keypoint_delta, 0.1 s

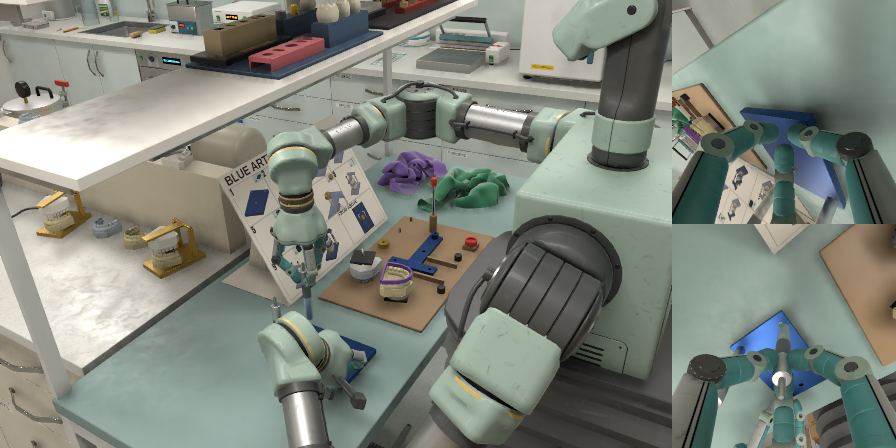R -93 633 952, 1 100 1, 99 -1 -16, 9, tips 0 -14 144, 10 6 143, -10 6 143. L -30 730 810, 27 74 61, -31 67 -67, 10, tips 0 12 146, 12 -7 146, -12 -6 147. Base. Camera 763, -3 48 88, 100 6 0

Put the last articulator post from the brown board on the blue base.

R496503496495500501504500501t500521487i474485478m526485479 L500504500498508493504495506t500515506i500500500m500500500 B500500500
